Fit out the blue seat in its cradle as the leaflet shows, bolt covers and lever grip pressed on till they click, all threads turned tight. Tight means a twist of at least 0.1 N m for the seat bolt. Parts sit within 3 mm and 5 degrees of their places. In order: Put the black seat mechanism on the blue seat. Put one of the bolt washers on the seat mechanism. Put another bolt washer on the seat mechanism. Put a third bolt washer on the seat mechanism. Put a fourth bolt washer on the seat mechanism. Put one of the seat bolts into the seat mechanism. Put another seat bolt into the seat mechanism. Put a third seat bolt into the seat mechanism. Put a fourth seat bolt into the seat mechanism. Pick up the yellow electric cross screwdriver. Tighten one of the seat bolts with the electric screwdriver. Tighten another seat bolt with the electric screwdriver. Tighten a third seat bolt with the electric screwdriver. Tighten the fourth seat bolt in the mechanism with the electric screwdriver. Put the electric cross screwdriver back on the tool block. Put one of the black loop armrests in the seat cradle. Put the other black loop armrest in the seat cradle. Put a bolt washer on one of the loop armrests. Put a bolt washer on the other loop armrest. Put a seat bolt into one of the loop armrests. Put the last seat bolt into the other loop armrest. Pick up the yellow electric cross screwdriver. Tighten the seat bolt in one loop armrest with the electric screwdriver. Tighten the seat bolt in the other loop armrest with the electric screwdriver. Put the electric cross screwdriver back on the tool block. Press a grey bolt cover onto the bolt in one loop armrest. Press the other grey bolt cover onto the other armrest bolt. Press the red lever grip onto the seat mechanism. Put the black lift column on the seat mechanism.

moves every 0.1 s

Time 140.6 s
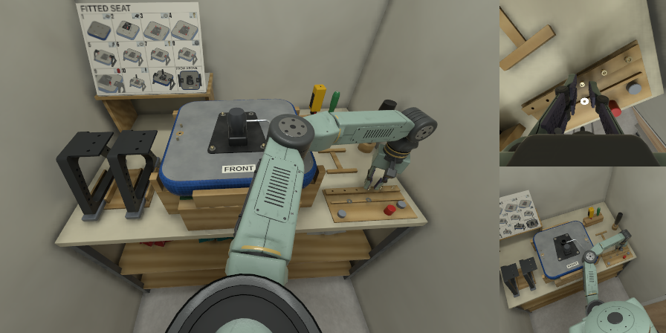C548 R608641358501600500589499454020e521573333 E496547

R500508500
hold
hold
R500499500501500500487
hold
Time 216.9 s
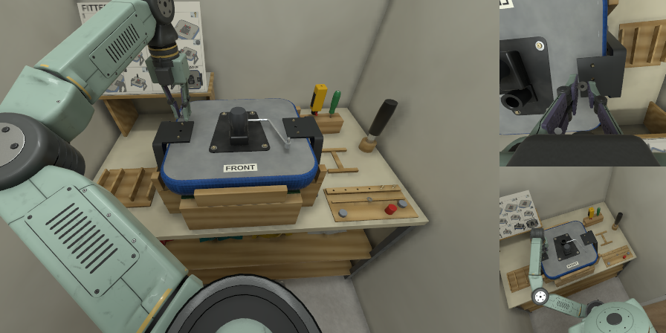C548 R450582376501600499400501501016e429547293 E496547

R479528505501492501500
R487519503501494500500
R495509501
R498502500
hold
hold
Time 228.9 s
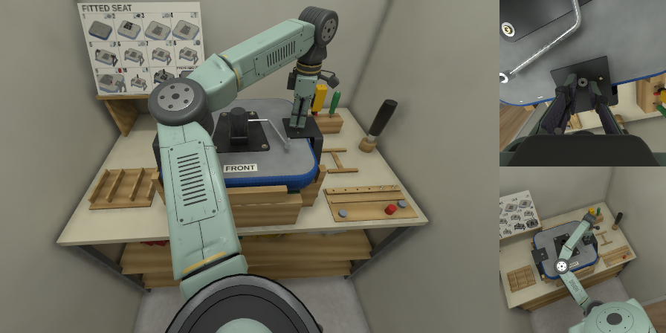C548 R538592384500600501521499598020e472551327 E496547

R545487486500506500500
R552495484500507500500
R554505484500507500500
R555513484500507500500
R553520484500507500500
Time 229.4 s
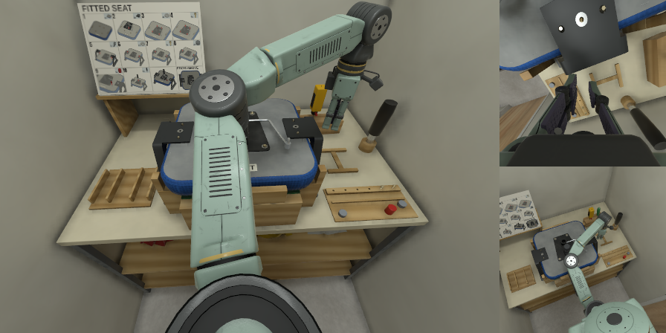C548 R564590376500600500532500595020e489550331 E496547

R551524484500507500500
R548528486500507500500
R546531486500507500500
R545535486500507499500
R543536487501506499500
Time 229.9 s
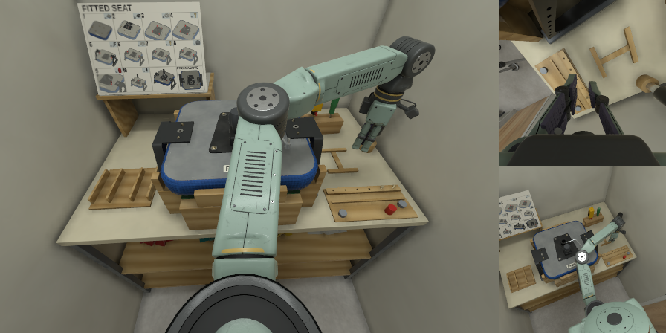C548 R589605368499600500544500590020e508557333 E496547

R540538488500507499500
R540539488500507500500
R539542489500507500500
R538542489501507499500
R533540490501506499500
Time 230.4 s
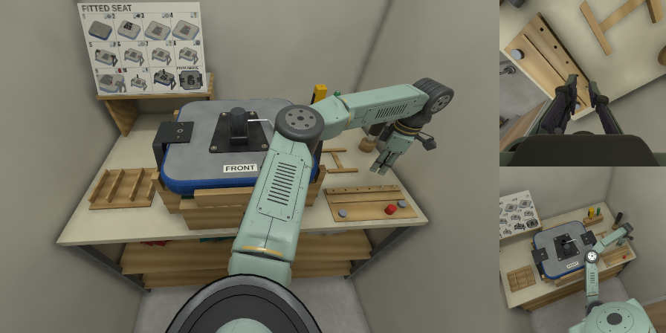C548 R608623363499600500554501584020e526567331 E496547

R528536491500505499500
R521527494500504500500
R513518496500503500500
R506507499
hold
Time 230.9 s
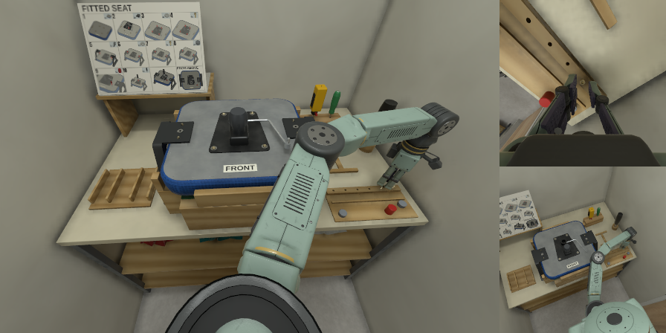C548 R619637359499600500560501580020e535574328 E496547

hold
hold
R500505500
R500510499500500499500
R499514499
R499511500
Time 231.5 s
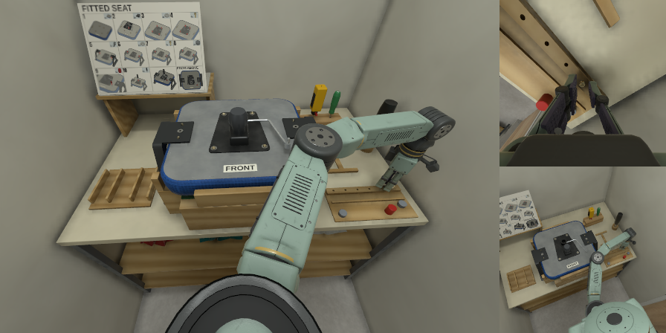C548 R619640359500600500560500580020e534576328 E496547

R500507500
hold
hold
R500500500501500500487
hold
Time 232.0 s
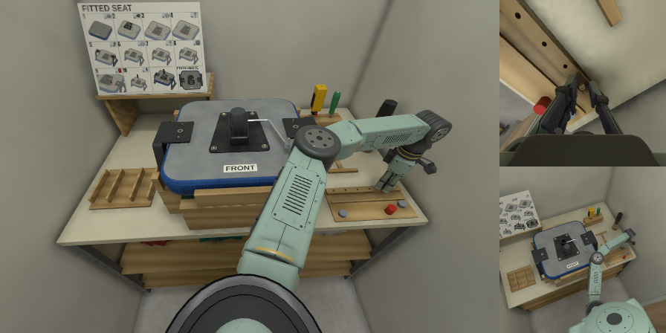C548 R619643359500600500560499580020e534577328 E496547

R500500500500500500500
hold
hold
hold
hold
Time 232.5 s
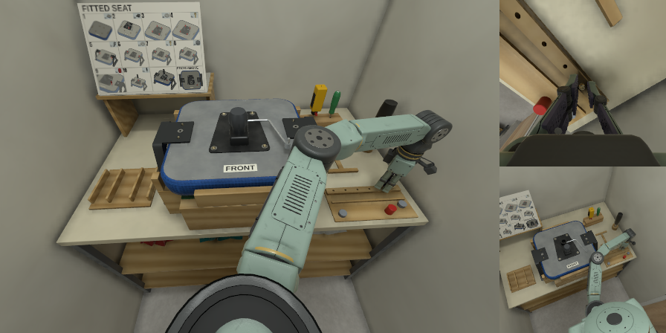C548 R619643359500600500560499580012e534577328 E496547

hold
hold
hold
R500494500
R498486501
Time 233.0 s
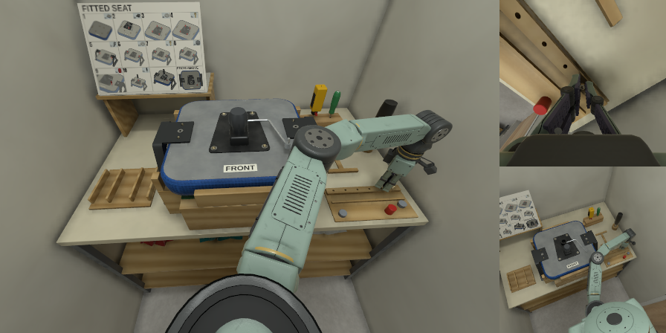C548 R619642359500600500560500580008e534576328 E496547

R491476505500499500500
R482469510500497500500
R472463515500495500500
R466459517500494500500
R462457518500494500500
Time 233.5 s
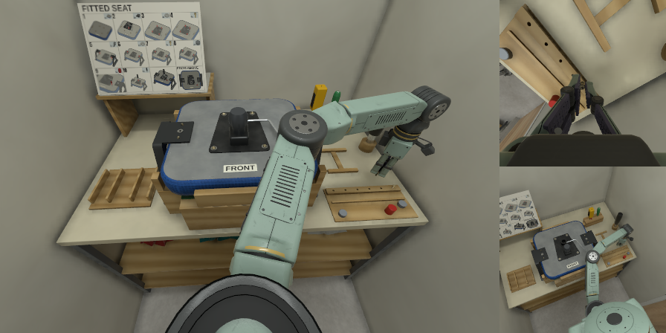C548 R609626365501600501555499584008e524568331 E496547

R462459517499495500500
R460459517499494501500e471484503
R459461517499494501500e470484501
R458463516500494500500
R456464516500495500500
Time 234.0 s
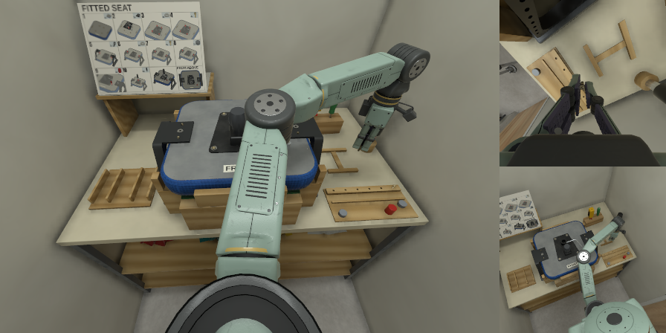C548 R588605373501600501546499589008e508558333 E496547

R455465515500494501500
R453466515500494501500
R453470513500494500500
R450470513500494500500
R449472512499494500500
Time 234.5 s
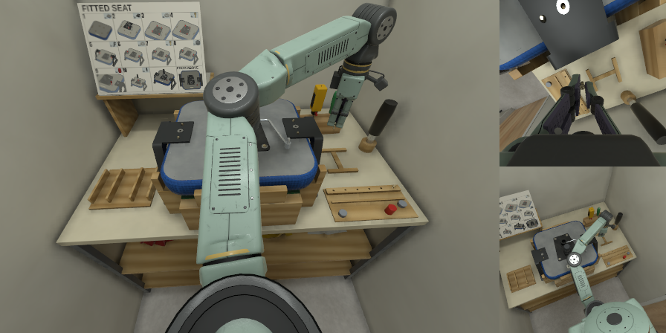C548 R567590380501600501538499593008e491550331 E496547

R448474511499495501500
R446478510500494501500
R446479509500494500500
R444481508500494500500
R443484507500494501500
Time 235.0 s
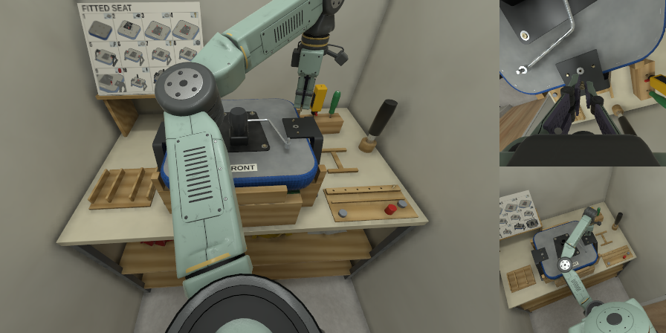C548 R539577385501600501528499596008e474544326 E496547

R444487505500494501500
R442490504499494500500
R441493503499495500500
R440496502500494500500
R441499500500494501500
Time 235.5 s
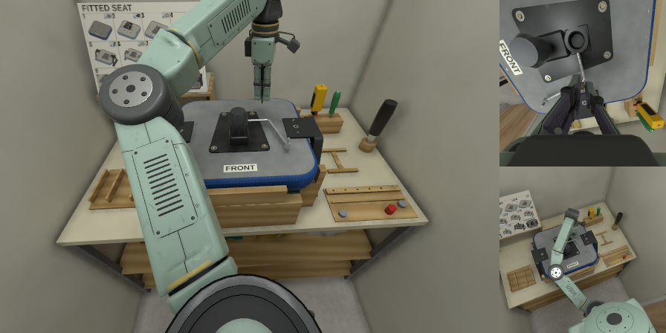C548 R507572388501600501517499599008e458543318 E496547

R441502498500494501500
R442505497500495500500
R442508495500494500500
R442510494500494500500
R442513493500494501500
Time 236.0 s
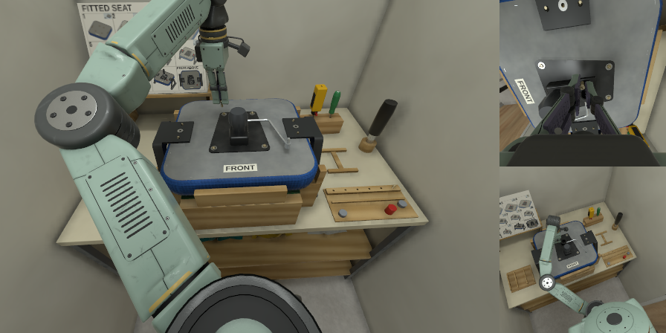C548 R476574386501600501506499600008e442545308 E496547

R444516491499495501500
R446519490499494500500
R449520489500494500500
R456520489500495500500e481503477
R468515491500497501500e487498482
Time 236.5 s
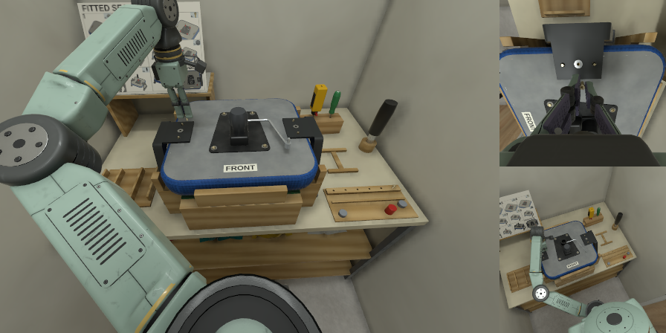C548 R452583381501600501497500600008e430550297 E496547

R480509494500498501500e492500489
R491504498500499500500e496502494
hold
hold
R501500500
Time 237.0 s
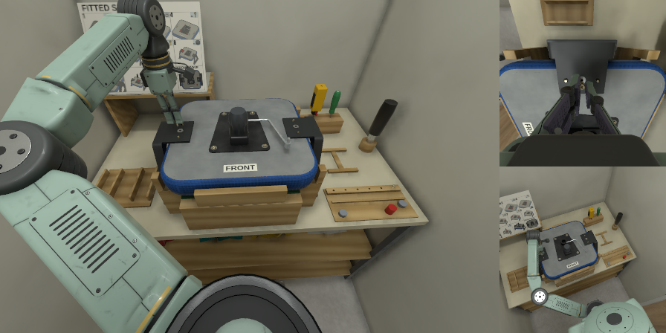C548 R444586379501600500495500600008e428550294 E496547

hold
hold
R501504500500500501500
R502507499499500502500
R502510499499500503500
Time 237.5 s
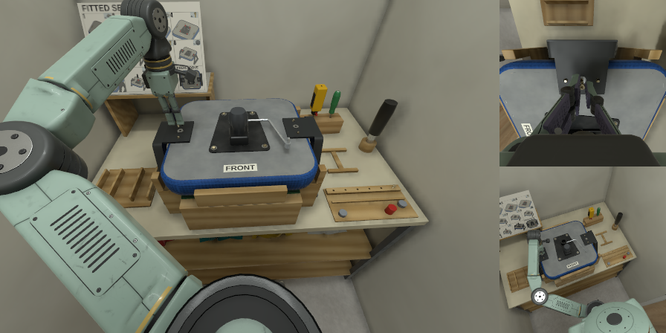C548 R445588379499600500495500600008e428550294 E496547

R502510500499500502500
R501508500
R501506500
R501505500
R501504501
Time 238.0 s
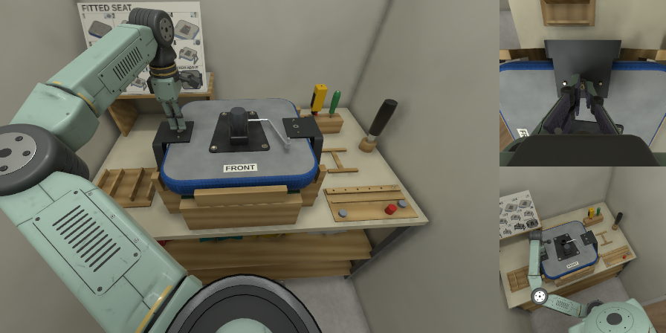C548 R445592379497600499495501600008e427552294 E496547

R501504501
R500505500
R499506499
R499506500
R500504500
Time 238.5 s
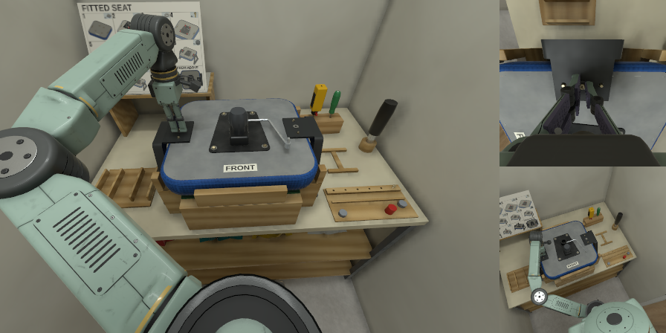C548 R445594379498600499495501600008e427553294 E496547

hold
hold
R500502500500500500512
hold
hold
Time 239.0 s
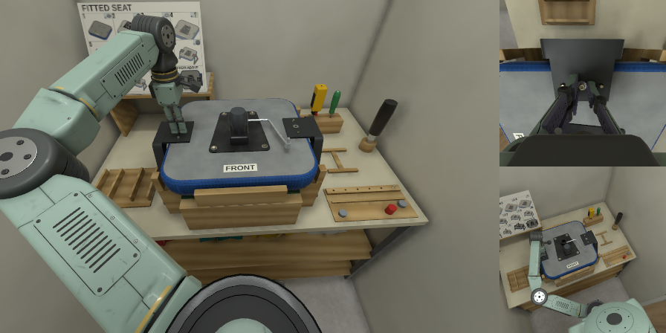C548 R445594379497600499494501600019e427553294 E496547

hold
hold
hold
R500497500
R500491500
R504481501500502500500
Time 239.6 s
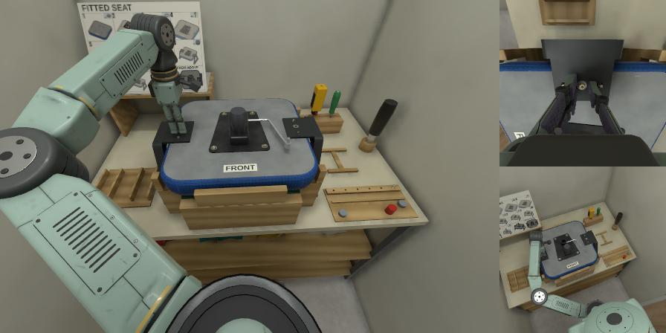C548 R445593379497600499494501600020e427552294 E496547

R511472502500505500500
R520464503500509500500
R528460502499511500500
R536460502499512499500
R544464502500513499500
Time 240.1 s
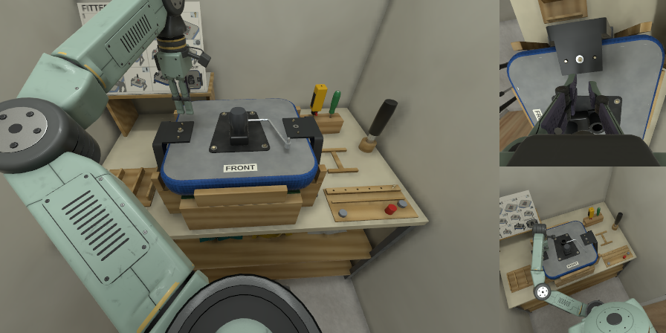C548 R457575380498600499510501600020e435544299 E496547

R548472501500513499500
R552478500500513499500
R554484499500513499500
R555490498500513499500
R556495497500513499500
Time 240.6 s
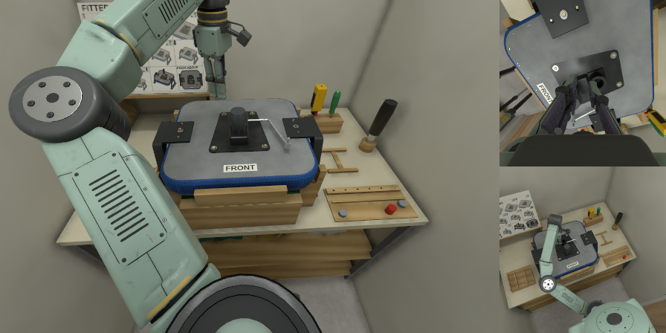C548 R483565380499600499532501595020e445538306 E496547

R557500497500513499500
R556504497500513499500
R556507496500513499500
R557510496500513499500
R556513496500513499500
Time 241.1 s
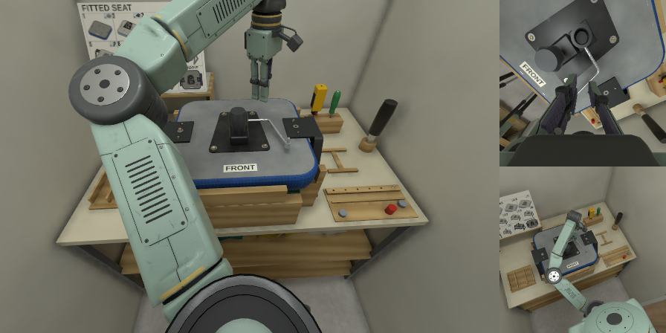C548 R512567378500600499553501585020e457539315 E496547

R555515496500513499500
R554517495500513499500
R554518495500513499500
R554520495501513499500
R552521495501513499500
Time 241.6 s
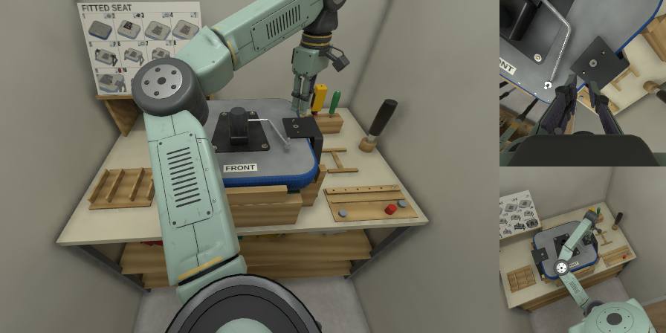C548 R540576375500600499571500570020e471543324 E496547

R551522494500513499500
R550524494500513499500
R551525494501513498500
R550526494501513498500
R550527493501513499500
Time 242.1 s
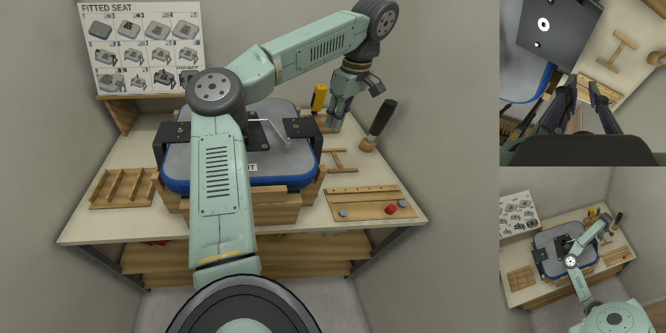C548 R566588372502600500586498551020e488549330 E496547

R549528493501513499500
R549529493501513499500
R548530493500513499500
R547530493501513499500
R546531493501513499500
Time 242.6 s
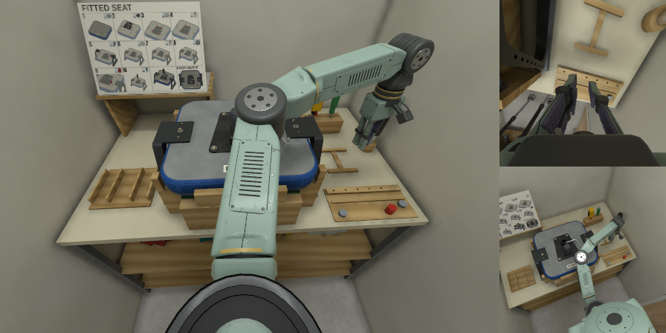C548 R588601369502600499594498533020e508557333 E496547

R547533492501513499500
R546534492501513499500
R544535491501513499500
R542535491501513499500
R542537491501513498500
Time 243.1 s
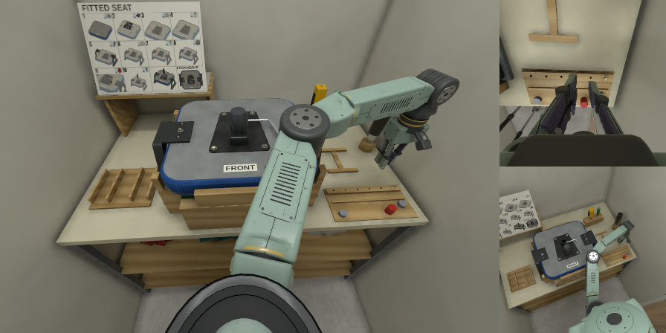C548 R614621364503600499600497507020e529567330 E496547

R539536491501512498500
R534536491501511499500
R527530492501509499500
R517520495501506499500
R508510497501504499500
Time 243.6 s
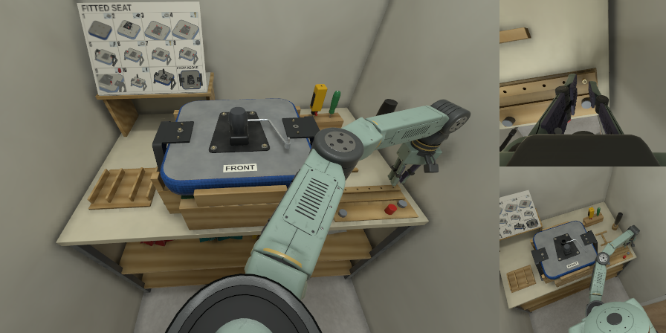C548 R629636360505600500599495490020e544575324 E496547

R504504499
hold
hold
hold
R499505500
R499510500
